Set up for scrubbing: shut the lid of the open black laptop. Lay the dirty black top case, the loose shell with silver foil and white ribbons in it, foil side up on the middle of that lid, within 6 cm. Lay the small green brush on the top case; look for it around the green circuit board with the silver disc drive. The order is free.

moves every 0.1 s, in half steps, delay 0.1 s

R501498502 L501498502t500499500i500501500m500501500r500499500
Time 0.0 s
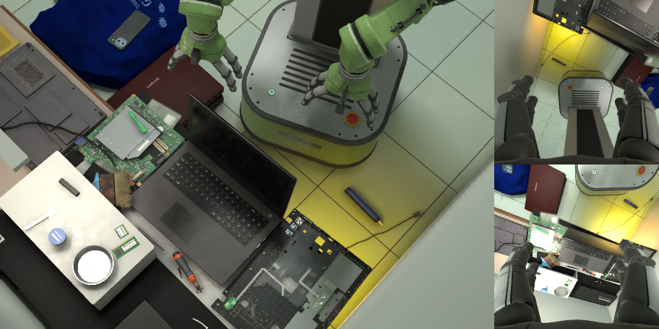C567 R486821442500600500594500465126t518426647i518574647m482574647r482426647e518786506 L561818419500600500406500535126t518574647i518426647m482426647r482574647e610776474

R504502500498500501500t500506500i500494500m500494500r500506500 L504506495497500499500t500494500i500506500m500506500r500494500
R508506498495502503500t500512500i500489500m500489500r500511500 L508516486493498497500t500488500i500512500m500512500r500488500
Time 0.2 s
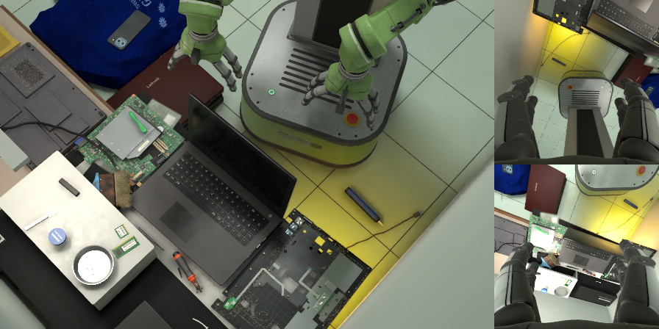C567 R487821442500600500594500465126t518427647i518572647m482572647r482428647e518786507 L561818418500600499406500535126t518572647i518428647m482428647r482572647e610776474

R501498502500500500500t500511500i500489500m500489500r500511500 L501498502500500500500t500489500i500512500m500512500r500488500
Rt500509499i500489499m500489499r500511499 Lt500491500i500511500m500511500r500489500
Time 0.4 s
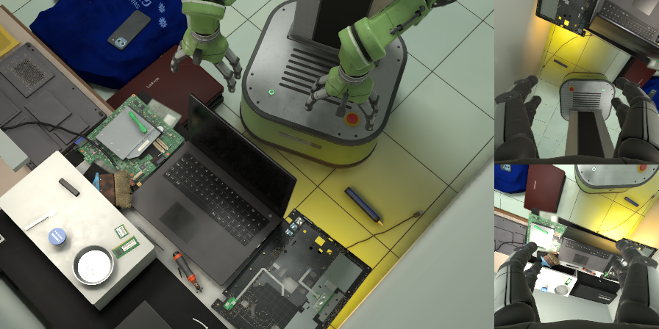C567 R487821442499600499594500465111t518437647i518564647m482564647r482436647e518787507 L561819418501600499406501535110t518563647i518437647m482437647r482563647e610777474

Rt500506500i500489500m500489500r500511500 L499494505t500494500i500511500m500511500r500489500
R501500502t500505500i500496500m500496500r500504500 Lt500495500i500511500m500511500r500489500
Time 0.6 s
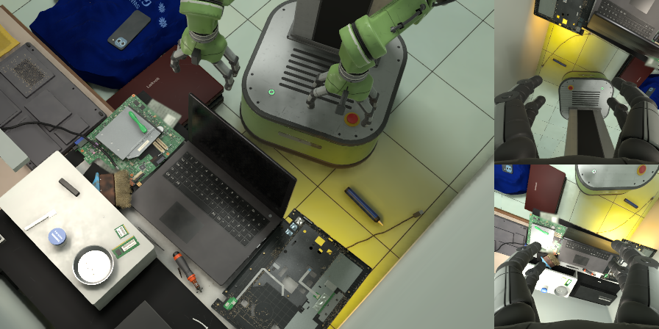C567 R487821442500600500594500465101t518441647i518557647m482557647r482443647e518786507 L561818418500600499406500535100t518559647i518443647m482443647r482557647e610776474

Rt500506500i500496500m500496500r500504500 Lt500495500i500511500m500511500r500489500
Rt500497500i500495500m500495500r500504500 Lt500493500i500511500m500511500r500489500
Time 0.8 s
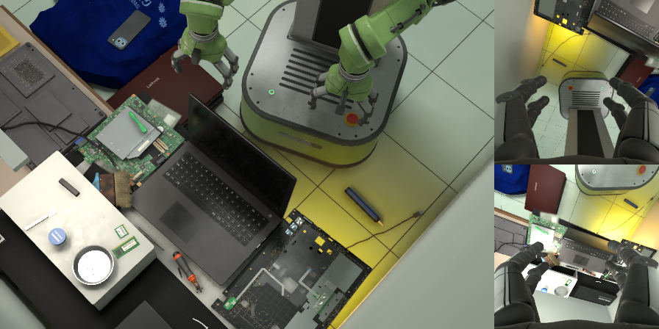C567 R487821442500600500594500465096t518444647i518556647m482556647r482444647e518786507 L561818418500600499406500535091t518556647i518449647m482449647r482551647e610776474

Rt500507501i500480500m500480500r500520500 Lt500492500i500511500m500511500r500489500
Rt500499500i500499500m500499500r500501500 Lt500491500i500511500m500511500r500489500
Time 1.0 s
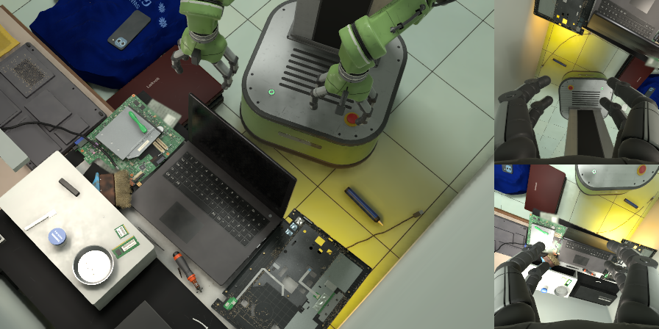C567 R487821442500600500594500465091t518443647i518550647m482550647r482450647e518786507 L561818418500600499406500535079t518551647i518456647m482456647r482544647e610776474

Rt500505500i500498500m500498500r500503500 Lt500491500i500512500m500512500r500488500
Rt500500499i500509499m500509499r500491499 Lt500491500i500512500m500512500r500488500
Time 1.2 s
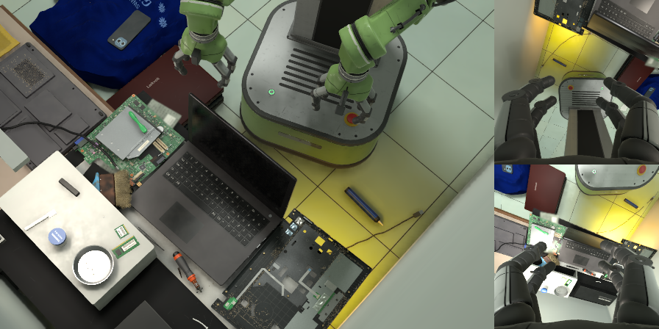C567 R487821442500600500594500465086t518446647i518548647m482548647r482452647e518786507 L561818418500600499406500535068t518546647i518462647m482462647r482538647e610776474

Lt500492500i500512500m500512500r500488500
Ri500504500m500504500 Lt500490500i500506500m500506500r500494500
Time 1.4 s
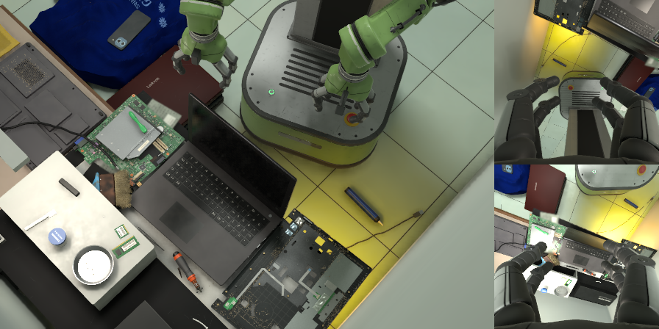C567 R487821442500600500594500465088t518447647i518551647m482551647r482449647e518786507 L561818418500600499406500535055t518540647i518469647m482469647r482531647e610776474

Ri500502500m500502500r500498500 Lt500488500i500506500m500506500r500494500
Lt500488500
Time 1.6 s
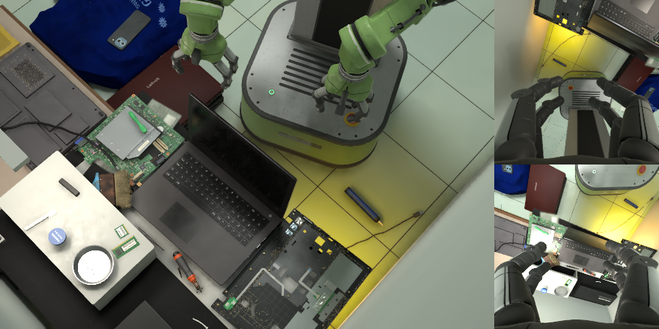C567 R487821442500600500594500465090t518447646i518553647m482553647r482447646e518786507 L561818418500600499406500535045t518534647i518472647m482472647r482528647e610776474

Lt500496499i500509498m500509498r500491498
L503500501t500498500i500501500m500501500r500499500
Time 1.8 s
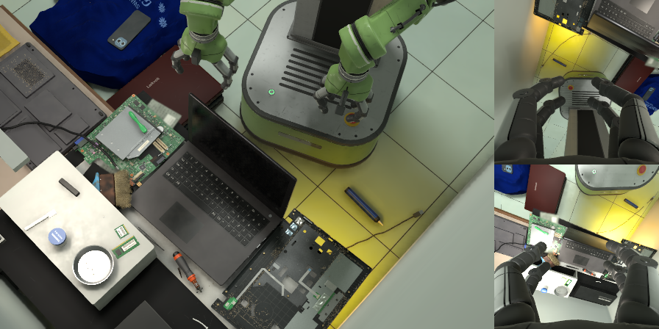C567 R487821442500600500594500465090t518447646i518553647m482553647r482447646e518786507 L561818418500600499406500535036t518528647i518476647m482476647r482524647e610776474

R499504498497502502500 L504506495497500499500t500497500
R498512492493504504500 L508516486493498497500
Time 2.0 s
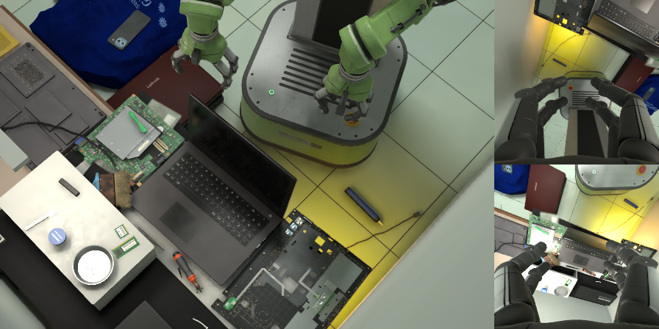C567 R487822442499600499593500464090t518447646i518553647m482553647r482447646e518787507 L561819418501600499406501535035t518528647i518477647m482477647r482523647e610777474

R495524484488506507500e503534505 L514530468486496492500e500506500
R496534477483508510500 L521544453480494491500
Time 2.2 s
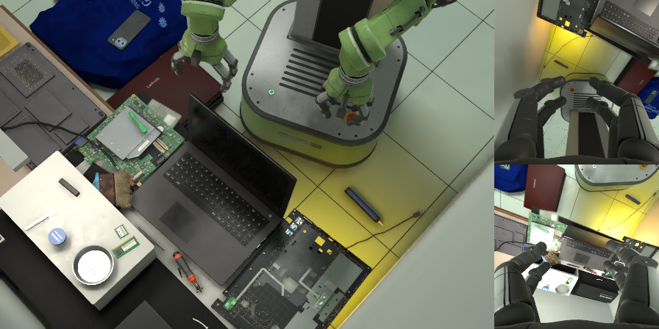C567 R486824440497600495593501462090t518447646i518553647m482553647r482447646e519791507 L563822414503600494406505534034t518525647i518475647m482475647r482525647e610778474

R506542475476510514500 L525556441475494489500
R519544477473512516500 L526562431470494490500
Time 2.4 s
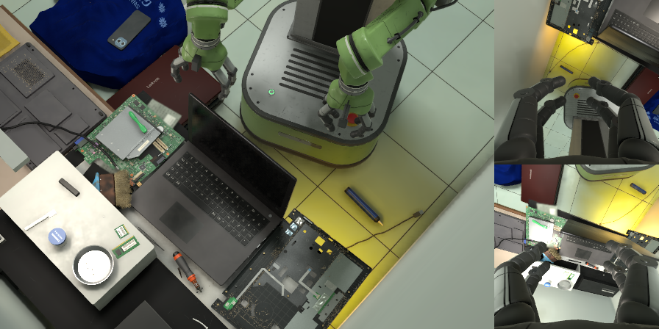C567 R486829437491599487591503459090t518447646i518553647m482553647r482447646e520797510 L565828408508599486406512531034t518525647i518475647m482475647r482525647e610781474

R535542481471512518500 L522566428468492493500
R548538487471514518500 L518564426466490497500
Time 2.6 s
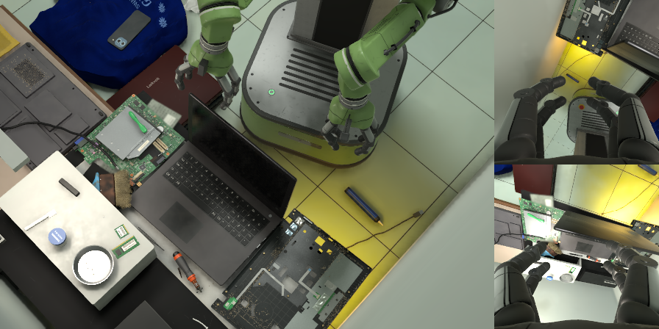C567 R489834434484596478589504454090t518447646i518553647m482553647r482447646e522802516 L568835399511596476405518526034t518525647i518475647m482475647r482525647e610785474

R556538492471514518500 L515560428464492503500
R557538494471514518500 L513556429464492506500
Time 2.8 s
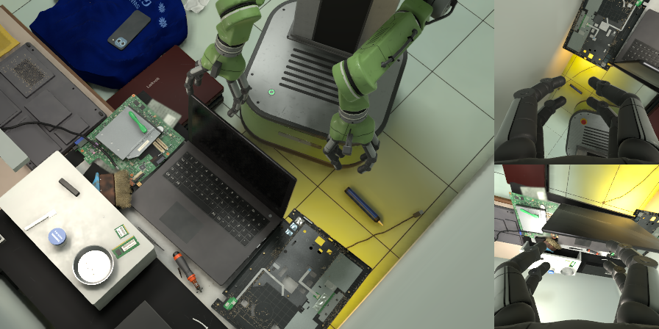C567 R495838433476592469586505449090t518447646i518553647m482553647r482447646e524803524 L570842391512593465404520521034t518525647i518475647m482475647r482525647e610790474

R557540494470512516500 L511552433464490510500
R557540494470512516500 L508548435466490513500
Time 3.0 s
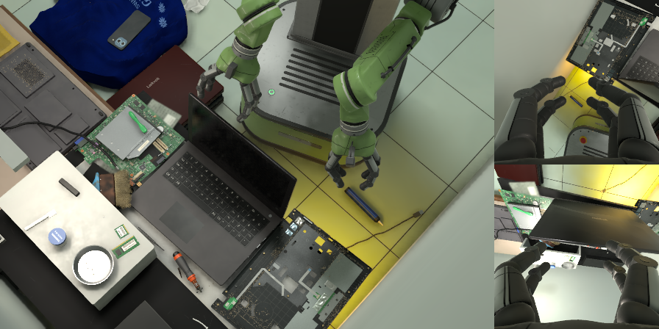C567 R501842431469586461583504444090t518447646i518553647m482553647r482447646e522803531 L571848383511588454403520515034t518525647i518475647m482475647r482525647e610793474

R557540494472512515500 L508544439468490517500
R553540491473512516500 L508540444467490520500
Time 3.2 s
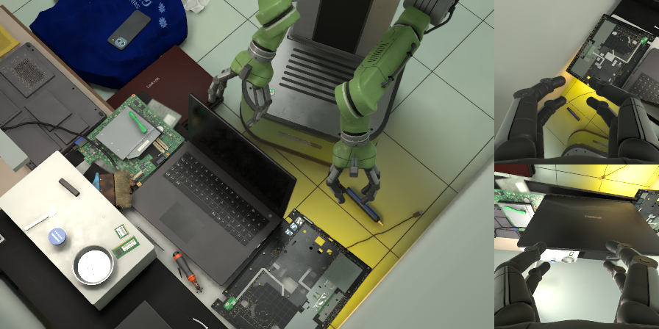C567 R507846430462580453580503440090t518447646i518553647m482553647r482447646e518803535 L571853376508583444402516509034t518525647i518475647m482475647r482525647e610796474

R544538488476512514500 L510536450469490523500
R532536483478508511500 L508534455472490526500
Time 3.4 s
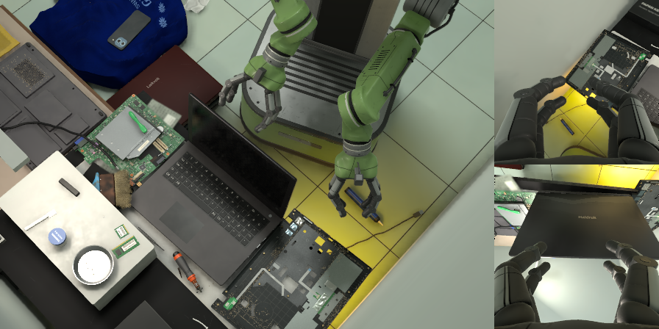C567 R511850429455573448577502436090t518447646i518553647m482553647r482447646e515804534 L572857370504577436400508504034t518525647i518475647m482475647r482525647e611798474

R510534478485506507500 L509530460474492527500
R492530475 L510526466477492528500
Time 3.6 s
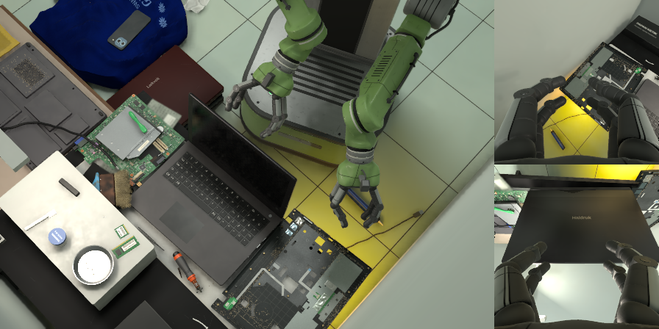C567 R513854426451568445575501434090t518447646i518553647m482553647r482447646e514805531 L573860365499571429400499500034t518525647i518475647m482475647r482525647e612800475

R482522474499502498500 L510522473481492527500
R479518477 L508518479485494525500
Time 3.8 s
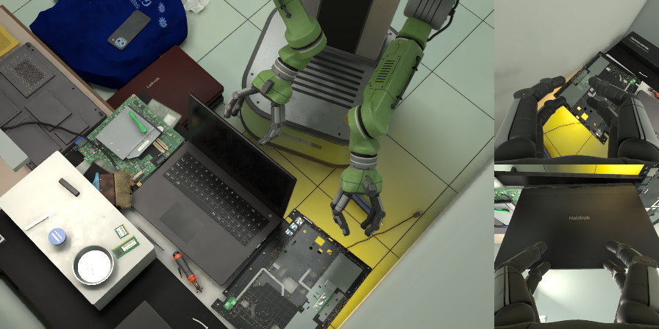C567 R511857423451568446575500433090t518447646i518553647m482553646r482447646e516806529 L574863362495565425401488497034t518525647i518475647m482475647r482525647e612802475

R482510483501500497500 L505512485488496519500
R486508485503500498500 L502508492491498512500
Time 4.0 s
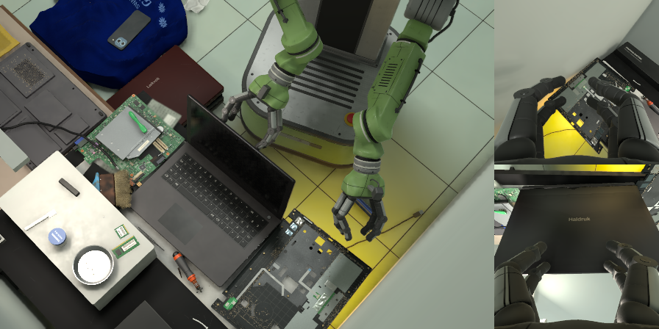C567 R510858422452569446575500433090t518447646i518553647m482554646r482446646e517806529 L574864360491561422402481496034t518525647i518475647m482475647r482525647e612802475

L502504496
hold
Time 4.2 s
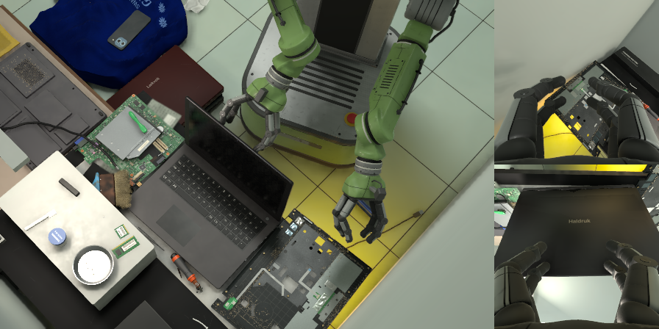C567 R509859421452569446575500433090t518447646i518553647m482554646r482446646e518806528 L574864360490560420402478496034t518525647i518475647m482475647r482525647e612803475

R496500498m500499501
Rr500502501
hold
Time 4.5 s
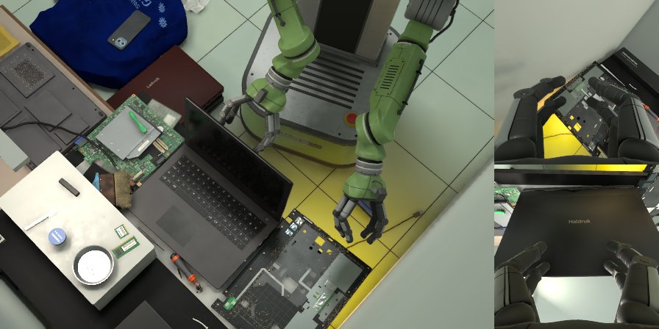C567 R509859421452569446575500433090t518447646i518553647m482554646r482446646e518806528 L575864360490560420402478496034t518525647i518475647m482475647r482525647e612803475

R500496500 L499500498498498504500
R502492503 L500502496497498507500
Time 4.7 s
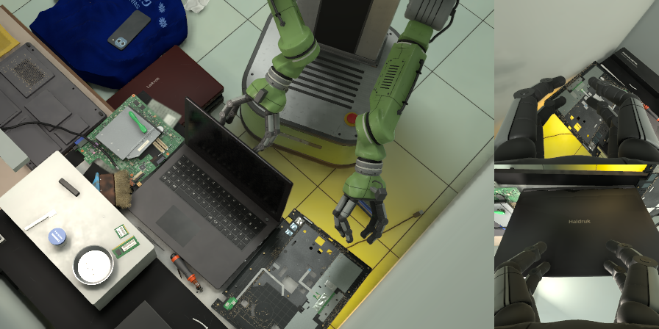C567 R509858421452569446575500433090t518447646i518553647m482553647r482447647e518806528 L574864359489559420403477496034t518525647i518475647m482475647r482525647e612803475

R504482507 L503504493494498513500
R505472509498500501500 L503504493491498520500
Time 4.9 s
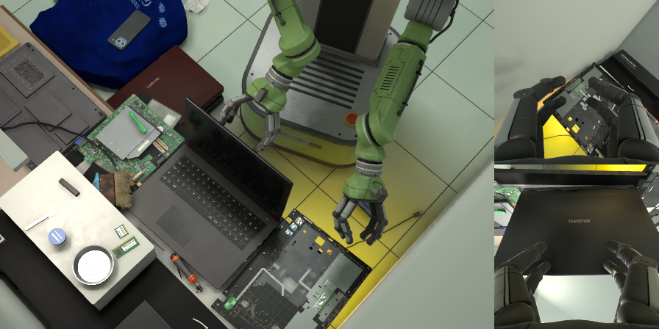C567 R509857421452569446575500433090t518447646i518553647m482553647r482448647e517806528 L574865358487557419404473496034t518525647i518475647m482475647r482525647e613803475

R499470503r500499500 L503506493488498523500
R491472493498498501500 L503508493489498528500
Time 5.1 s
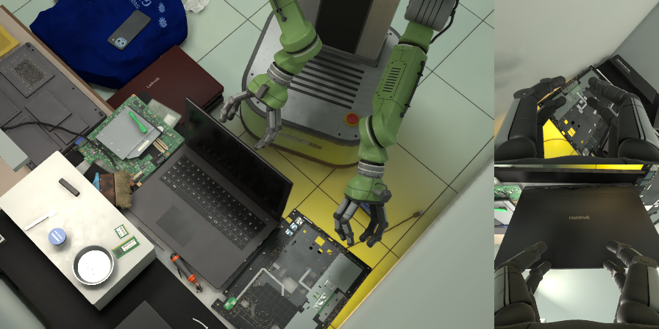C567 R509854421452569446575500433090t518447646i518553647m482553647r482448647e517806529 L575866357483552416407464496034t518525647i518475647m482475647r482525647e613804476

R484482484 L502512496491498531500
R480492479 L500514500492498533500
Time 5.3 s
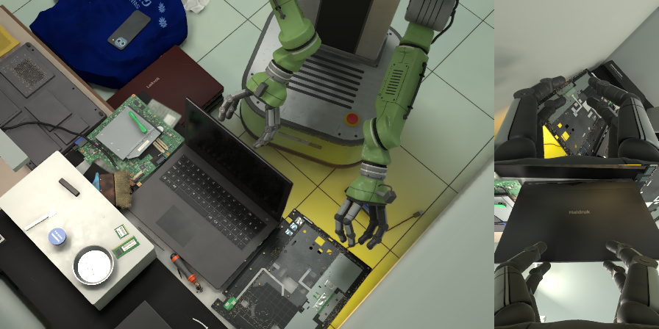C567 R508851420452568445575500434090t518447646i518553647m482553647r482447647e518806528 L575867357478547415412453497034t518525647i518475647m482475647r482525647e613805476

R481506481e507500491 L500516504493500532500e497488488
R486516485e506498487 L502514508495502534500e496470477
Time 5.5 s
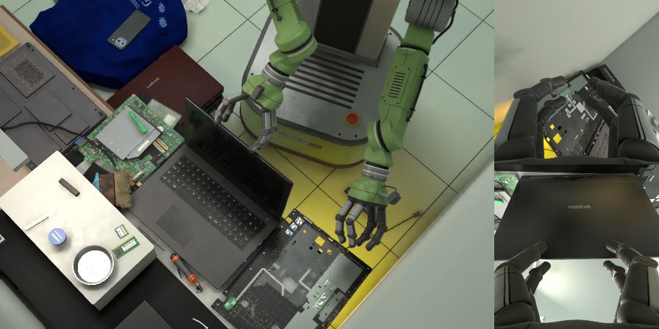C567 R505852417452568445575500434090t518447646i518553647m482553647r482447647e519806527 L574868357473542413418443498034t518525647i518475647m482475647r482525647e613804475

R492522491e504498491 L505514513497504534500e494472475
R495528496 L507516515500504535500e498484480
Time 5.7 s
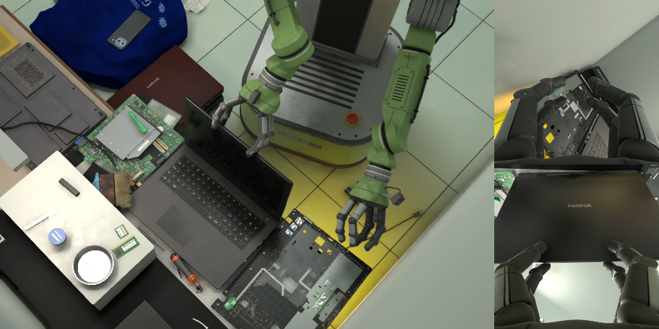C567 R504854416452568445575500434090t518447646i518553647m482553647r482447647e519806526 L575870358467537413426433499034t518525647i518475647m482475647r482525647e612801472

R497526499e501502497 L505518520504504535500e500492484
R496530500m500501499 L504518523506504534500e502498487
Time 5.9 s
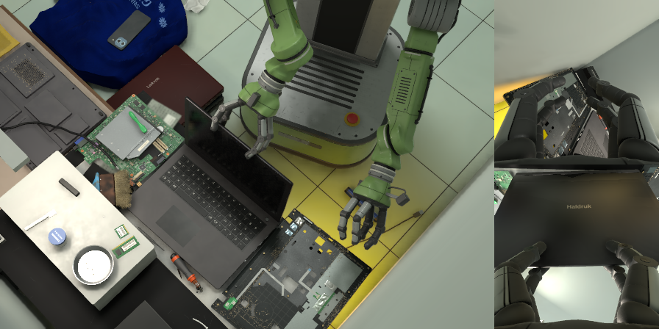C567 R505855416452568444575499434091t519446646i518552646m482552647r482446647e519805525 L575872360461533414436423499034t518525647i518475647m482475647r482525647e612800470

R493530500t499502501r500501500 L506520525508506533500e504500491
R491530496r500502500 L507518524508506533500e504502488
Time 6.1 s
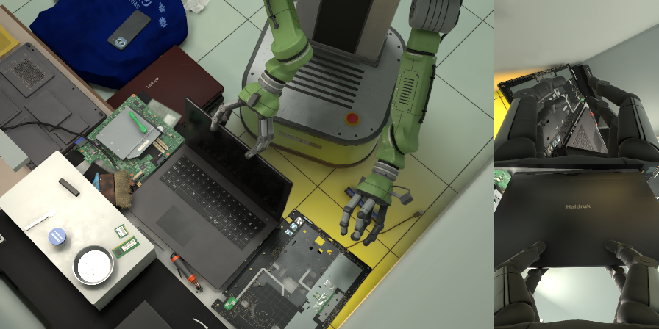C567 R505855415452567444575499434091t519445646i518552646m482551646r482445647e520806525 L576873363455530416446416499034t518525647i518475647m482475647r482525647e613800469

R486530492i500501501m500503500r500503500 L508520528511506533500e505502490
R481528488t499503501i500502501 L507520531512506532500e507502491
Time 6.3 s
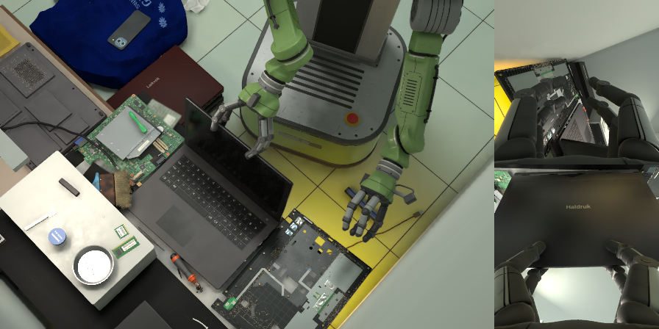C567 R504855415452568444575499434091t519445646i518552646m482551646r482445646e520806525 L577875367450527418457410497034t518525647i518475647m482475647r482525647e613800468

R480528486m500504500 L508520533514504531500e507502491
R482528485t498504501i500502502 L507516531515506528500e508502490
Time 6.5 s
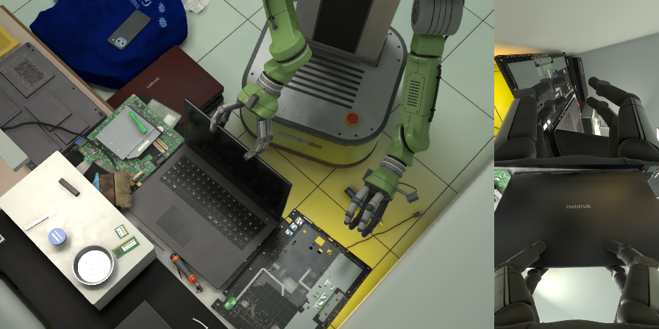C567 R503855414453569445575499434091t520445646i518552646m482551646r482446646e520806524 L578877371445525420468406493034t518525647i518475647m482475647r482525647e614800467

R485528490m500504500r500503501 L504514530514506527500e508502493
Rr500504501 L503514528513504522500e508504493
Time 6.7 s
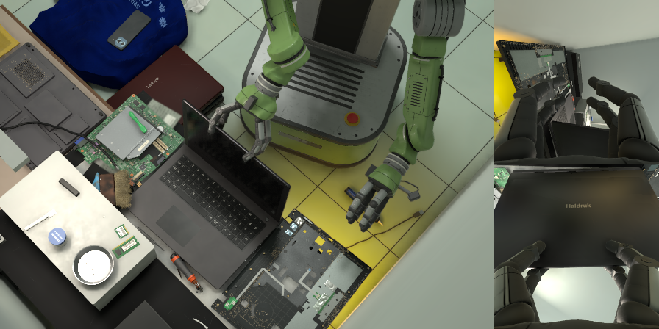C567 R503855414453569445576499434091t520445646i518552646m482551646r482446646e520806523 L579878375441523423478403488034t518525647i518475647m482475647r482525647e615800466

Rt497505501m500505500 L502510520510504517500
L502506511506502510500
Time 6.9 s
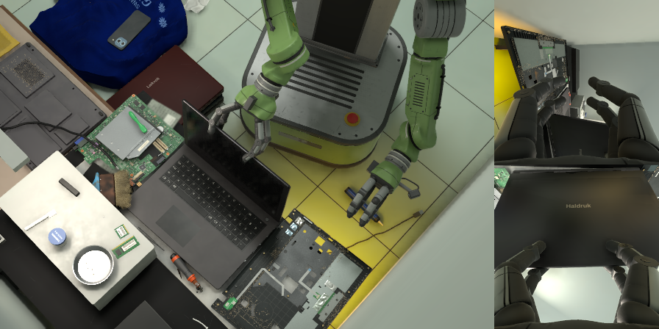C567 R503855414453569445576499434091t520446647i518553646m482552647r482446646e520806523 L579879377438522424484402485034t518525647i518475647m482475647r482525647e615801465

Rt496505501i500502502m500505500 L499506505503502505500
Rr500504501
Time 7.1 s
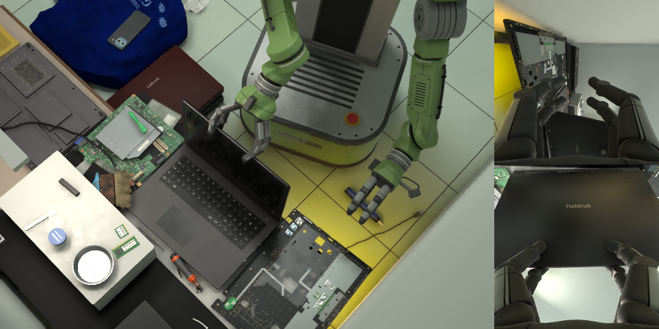C567 R503855414453569445575499434091t520446647i518553646m482552647r482446646e520806523 L579879378437521425487402484034t518525647i518475647m482475647r482525647e615801465

Rt496505500m500505500
Rt496506500i500503502r500504501 L498502497
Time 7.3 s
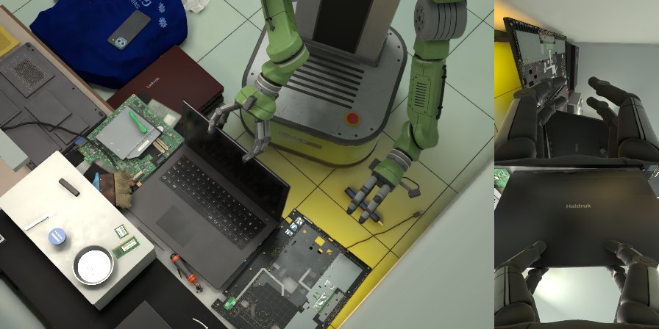C567 R503855414453569445576499434091t520446647i518553646m482552647r482446646e520806523 L579879378437521425487402484034t518525647i518475647m482475647r482525647e615801464

hold
R489528493499502505500
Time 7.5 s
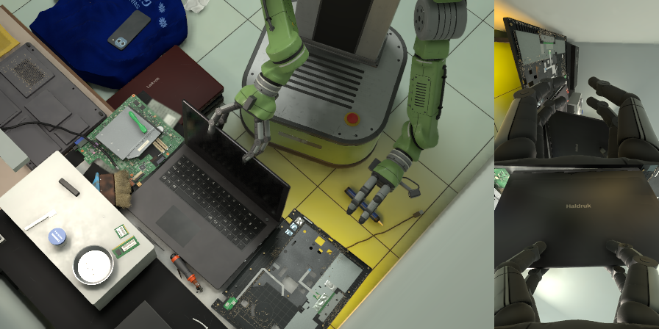C567 R503855414454569445576499435091t520446646i518553647m482553647r482447647e520806524 L579879378437521425487402484034t518525647i518475647m482475647r482525647e615801464

Rt495506501 L498504497
L497504495
Rm500504499 L497504495
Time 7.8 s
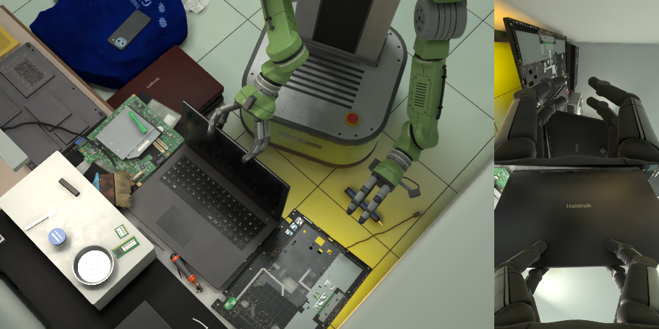C567 R503855414453569445576499435091t519447646i518553647m482553647r482447647e520806523 L579879378437521425487402484034t518525647i518475647m482475647r482525647e615801464

hold
Rt495506500
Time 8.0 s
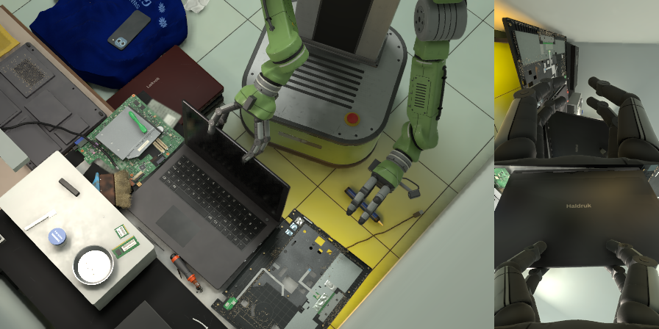C567 R503855414453569445575499434091t519446647i518553647m482553647r482447647e520806523 L579879378437521425487402484034t518525647i518475647m482475647r482525647e615801464

Rt494506500
R488530491500502504500
R484528484502502503500
